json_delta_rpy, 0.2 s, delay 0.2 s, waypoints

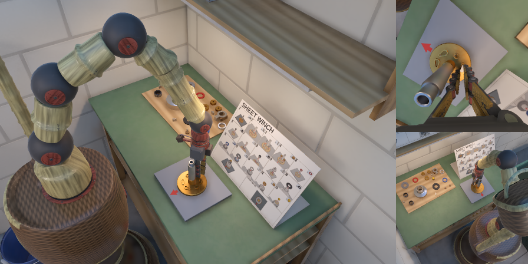R 498 -93 57, -4 -2 -100, 72 69 -4, 8. Base. Camera 128 -777 1104, 33 61 -72, 88 -47 0

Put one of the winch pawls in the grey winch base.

{"arm": {"position": {"x": 0.2, "y": -1.0, "z": 0.5}, "rotation": {"roll": -0.6, "pitch": 0.3, "yaw": 0.1}, "grip": 0.11}, "base": {"forward": -0.1, "left": 0.2, "turn_left": 0.0}}
